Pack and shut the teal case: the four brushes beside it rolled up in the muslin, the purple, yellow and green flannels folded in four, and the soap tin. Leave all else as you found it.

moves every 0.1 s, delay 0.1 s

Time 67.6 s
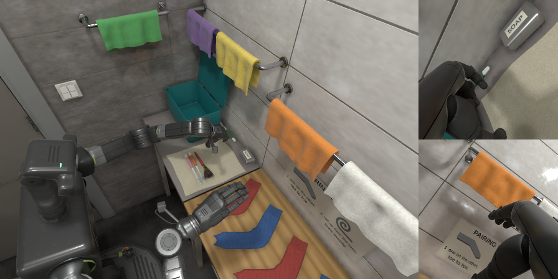C547 R515665342567557548547418532096t515488623i521606624m504606625r487607622l472604602e485684237 L509712445483594529411498455046t515495622i515411623m507456574r490460566l479461560e424693435

L511503521505500502500t500506502i500494502
L511502520505500503500t502503500i500499500
L511502520505500503500t499507500i500494500
L511502520505500502500t499505500
L511502521505500502500t498507500i500494500
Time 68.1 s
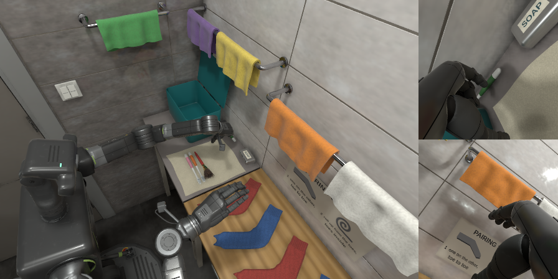C547 R515666342567557548547418532096t515488623i521606624m504606625r487607622l472604602e485684237 L516714455478590537411497455058t516503625i515403626m507456574r490460566l479461560e429688431

L510503520505500502500t500504500
L509502517504500501500t500503499i500497499
L506501512503500501500
hold
L500499502
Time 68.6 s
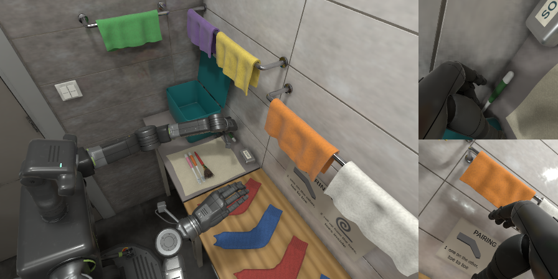C547 R515666342567557548547418532096t515488623i521606624m504606625r487607622l472604602e485684237 L520716464475587542411496454065t515509624i515401626m507456574r490460566l479461560e434684425

hold
hold
L498499500
hold
hold
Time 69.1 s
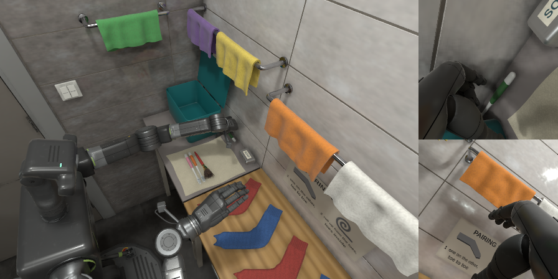C547 R515666342567557548547418532096t515488623i521606624m504606625r487607622l472604602e485684237 L521716464475587543411497455064t515508624i515401626m507456574r490460566l479461560e433685425

L498501501
L497505503
L496509505
L496511506
L497510505
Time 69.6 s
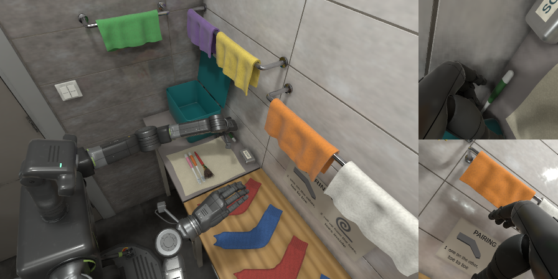C547 R515666342567557548547418532096t515488623i521606624m504606625r487607622l472604602e485684237 L520719465475587543411497455065t515508624i515401626m507456574r490460566l479461560e433687426

L497509503501499500500
L498508502
L498507501
L498505500
L498503500
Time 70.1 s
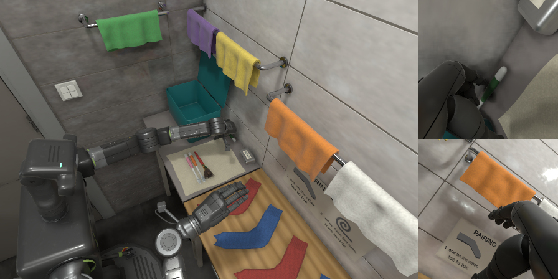C547 R515666342567557548547418532096t515488623i521606624m504606625r487607622l472604602e485684237 L519723467474586543411497454065t515508624i515401626m507456574r490460566l479461560e432689426

hold
L499500500
hold
hold
hold
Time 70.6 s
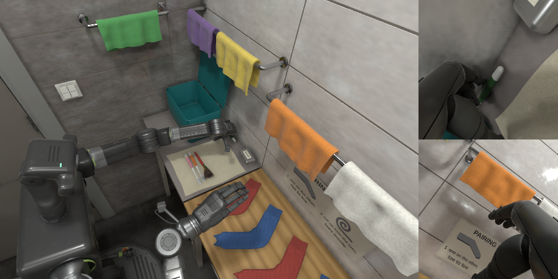C547 R515666342567557548547418532096t515488623i521606624m504606625r487607622l472604602e485684237 L519724467474586543411497454065t515508624i515401626m507456574r490460566l479461560e432689426

Lt500498501i500499500
hold
Lt500497501i500501500
Lt500494501i500503501m500500499r500500499l500500499
Lt500499500i500499500m499500500r499500500l500499500
Li500501500
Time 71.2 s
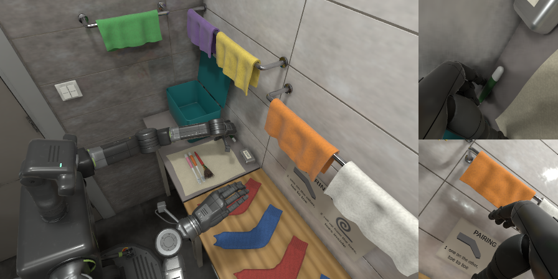C547 R515666342567557548547418532096t515488623i521606624m504606625r487607622l472604602e485684237 L520724467474586543411497454059t515503625i515402626m506456574r490460566l479461559e432689426

Lt500497501i500505501m500500499r500500499l500500499
Lt500493501i500508501m500500497r500500497l500500497
Ll501500497
Lm500500497r500500497l501499497
Lt500506498i500487497m500500503r500500503l500500503
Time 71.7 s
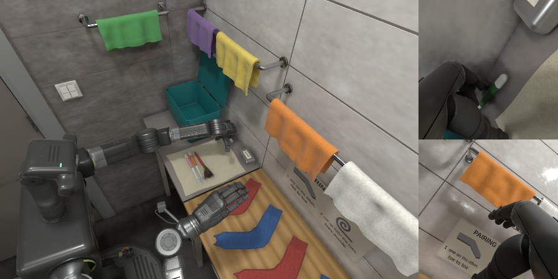C547 R515666342567557548547418532096t515488623i521606624m504606625r487607622l472604602e485684237 L519724467474586543411497454048t515498626i515414628m506456571r490460563l479460556e432689426

Lt500506499r500500503l500501503
Lt500499500i500493499m500500501r500500501l500500501
Lt500502499i500496498m500500501r500500501l500500501
Lt500497500i500497499m501500500r501500500l501500500
Lt500494501i500503501m500500497r500499498l500500498
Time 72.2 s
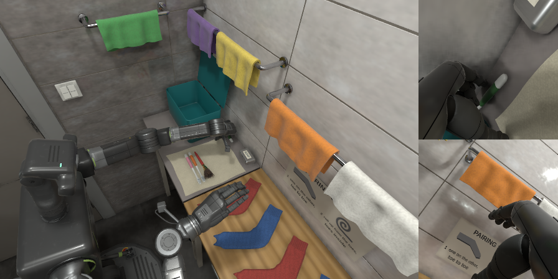C547 R515666342567557548547418532096t515488623i521606624m504606625r487607622l472604602e485684237 L519724467474586543411497454056t515501625i515404626m506457574r490460566l479461559e432689426

Lt500501500i500501500m500500501r500500501l500500501
Lt500499500i500503500m500500501r500500501l500500501
L498498499500501499500t500495500i500505500m500500499r500500498l501500499
Lt500502499i500497499m500500501r500500501l501500500
L498499500t500501500i500499500m500500501r500500501
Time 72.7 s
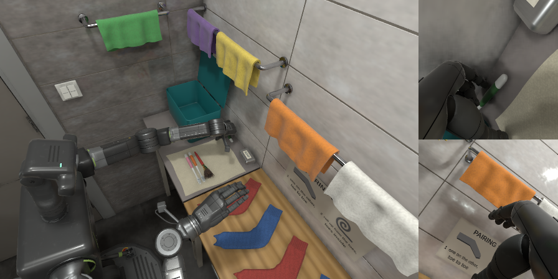C547 R515666342567557548547418532096t515488623i521606624m504606625r487607622l472604602e485684237 L519724466475587544411498454049t515496625i515408626m506456573r490460564l479461558e432690427

Lt500506499i500496499
Lt500501499i500500499l500500501
Lt500499500i500501500
Lt500492501i500506501m500500497r500500498l500500498
Lt500499500i500501500m499500500r499500500l499500500
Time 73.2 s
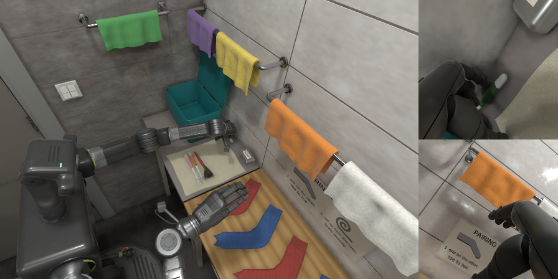C547 R515666342567557548547418532096t515488623i521606624m504606625r487607622l472604602e485684237 L519724466475587544411498454051t515498625i515407626m506456574r490460566l479461559e432690427

Lt500499500m500500501l500500501
Li500499500r500500501l500500501
Lt500494500i500505500m500500498r500500498l501500498
Lt501500500i500500499m499500500r501500500l501500500
Lt500496500i500504500m500500499r500500499l500500499
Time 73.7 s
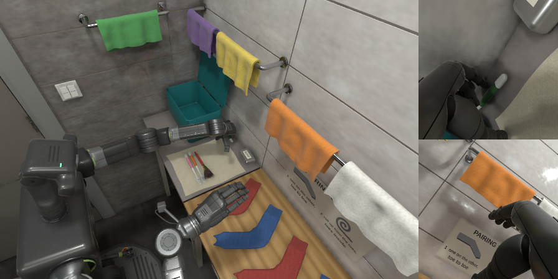C547 R515666342567557548547418532096t515488623i521606624m504606625r487607622l472604602e485684237 L519724466475587544411498454047t515495625i515410625m506457573r490460565l479461559e432690427

Lt500503500i500498500m500500501r500500501l500500501
Lt500501499i500502498
Lt500499499i500501500
Lt500494500i500506500m500500498r500500499l500500499
L498500500500501500500t500499497i500502495m500500501r500500501l501500500
L498501501500502500500t500499499i500501500m500500501r500500501
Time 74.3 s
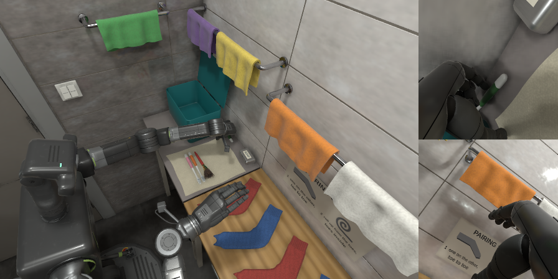C547 R515666342567557548547418532096t515488623i521606624m504606625r487607622l472604602e485684237 L519724466476586544411498455041t515492624i515415624m506457573r490460565l479461559e431690427

L497503502500502500500t500497500i500503500m500500499r500500499l500500499
L497503503500503500500t500501497i500502493m501500500r499500500l500500501
L497503502500503499500t500499493i500502492m500500501r500500501l500500501
L497504502500503499500i500500492m500500501r500500501l500500501
L497504502500503500500t500496491i500502492
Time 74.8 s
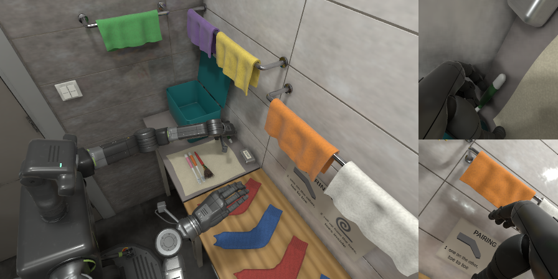C547 R515666342567557548547418532096t515488623i521606624m504606625r487607622l472604602e485684237 L519726467478587545409498459039t515491617i515417616m506457574r490460566l479461560e429692430

L497503503500503500500t500495492i500504493
L498502502500503500500t501495492i501504494
L498502501t500499500i500501500
L498501500500503500500t500497500i501504499m500500498r500500498l501500498
L498500500500503499500t500496498m500500501r500500499l501500500
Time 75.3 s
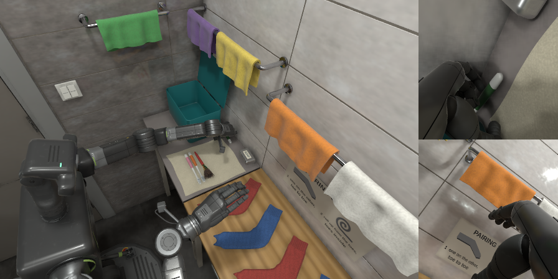C547 R515666342567557548547418532096t515488623i521606624m504606625r487607622l472604602e485684237 L518728468480586546407498464031t516486610i516422609m506456574r490460566l479461559e427694431

L498499501500503499500t501497496m500500501
L499499501500503500500i500504499m500500501r500500501l500500501
L499499500500503500500t500498499i500504500
L499499499499503500500t500495500i500505500
L498499500499503500500
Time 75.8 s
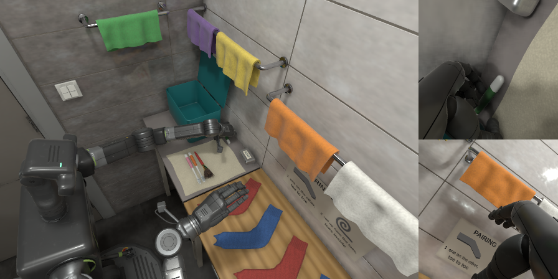C547 R515666342567557548547418532096t515488623i521606624m504606625r487607622l472604602e485684237 L518728468483587547405498469023t516480607i517429608m506456574r490460566l479461560e426695433

L498499500500502500500
Li500501500
L499499500t500499500
Lt501498500
Lt500500499i500502499
Lt501497499i501505499m500500497r500500498l500499498
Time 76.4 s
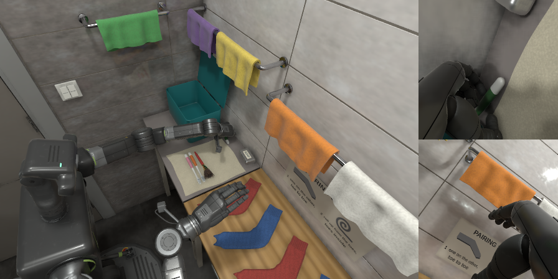C547 R515666342567557548547418532096t515488623i521606624m504606625r487607622l472604602e485684237 L518728468484587547405498470018t517476607i517431608m506457574r490460566l479461560e425695433

Lt500499500i500501500m500499500r500499500l501500500
Li500499500m500500501r500500501l500500501
Lr500500501l500500501
hold
hold
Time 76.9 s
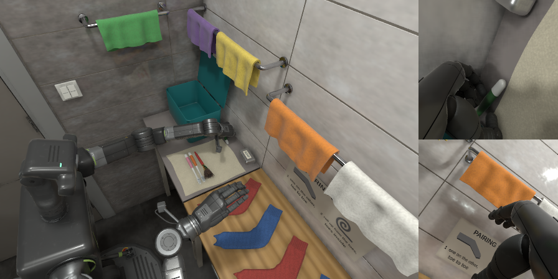C547 R515666342567557548547418532096t515488623i521606624m504606625r487607622l472604602e485684237 L518728468484587547405498470016t517475607i517432607m506456574r490460566l479461560e425695433

L500500500500502499500t500498500i500501501
L500501500500504499500t501495500i501505501
L500501501
Li500505500
Lt500498500i500505500
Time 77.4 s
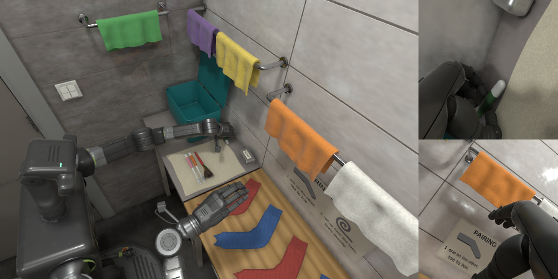C547 R515665342567557548547418532096t515488623i521606624m504606625r487607622l472604602e485684237 L519729469486587548403499474010t518471607i518436608m506457574r490460566l479461560e425695434

Li500505500
Lt500498500i501505500
Lt500497500i501505500
Lt500496500i501505500
Lt500500499i500501499
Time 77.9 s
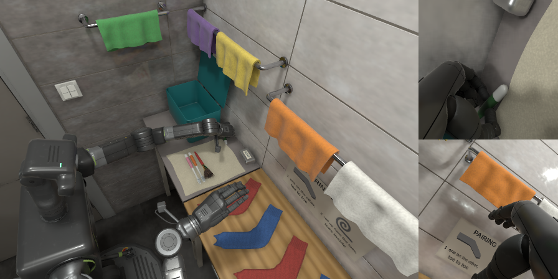C547 R515666342567557548547418532096t515488623i521606624m504606625r487607622l472604602e485684237 L519728469486587548403499474004t517468607i518441608m506457574r490460566l479461560e425695434

L498501500t500498498i500504498m500500498r500500499l500500499
L498500500t501496497i501505497m500500497r500500497l501500497
L498498500m500500497
L498495500m500500497r500500497l501499497
L498492499m500500497r500500497l501500498
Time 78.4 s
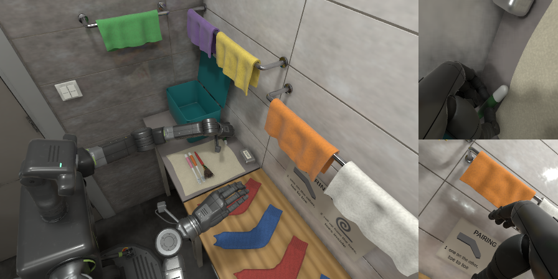C547 R515666342567557548547418532096t515488623i521606624m504606625r487607622l472604602e485684237 L519728469486587548403499474003t518467606i519441608m506456571r490460563l479461557e425695434

L498488498501499499500t500498499i500504498m500500497r500500497l500500498
L499488495t500499499m500500497r500500497l500500498
L500487492r500499498e503492500
L501487489
L501488490r500499500
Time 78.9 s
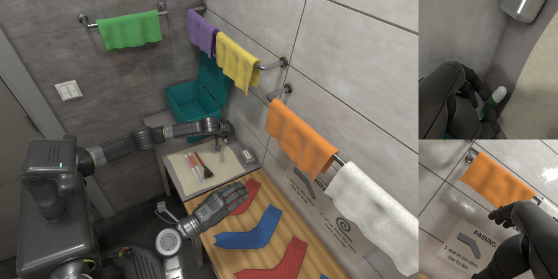C547 R515666342567557548547418532096t515488623i521606624m504606625r487607622l472604602e485684237 L519723466486586548404500473003t518467606i518441608m506456567r490459559l479460554e425692434

L501491491
L500493494
hold
hold
hold
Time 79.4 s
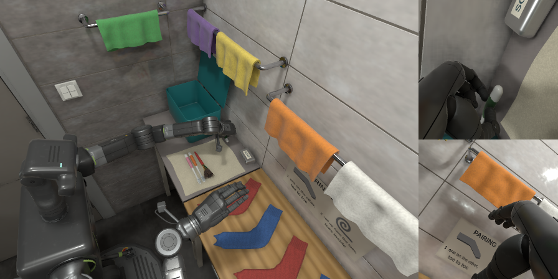C547 R515666342567557548547418532096t515488623i521606624m504606625r487607622l472604602e485684237 L520720463486586548404500473003t518467606i518442608m506456567r491459560l479460554e426692434

L500499495
L503498488
L506497480
L507495475
L508495472
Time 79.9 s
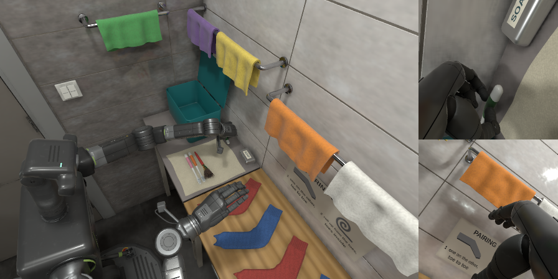C547 R515666342567557548547418532096t515488623i521606624m504606625r487607622l472604602e485684237 L522720458486587548404500473003t518467606i518442608m506456567r491459560l479460554e428691431

L508495472
L508496472
L508495472
L504494473
L499492474500499501500
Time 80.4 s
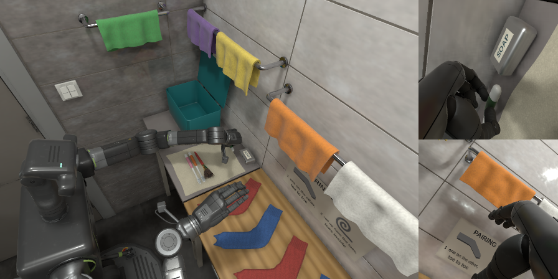C547 R515666342567557548547418532096t515488623i521606624m504606625r487607622l472604602e485684237 L526718443486586548404500473003t518467606i518442608m506456567r491459560l479460554e433691424

L491490474500497500500
L483489475500495500500
L476490476500494500500e496502506
L473491478499494500500t499498499e494502507
L470495478499496500500i501504498m500499499r499499499l500499500e492506509
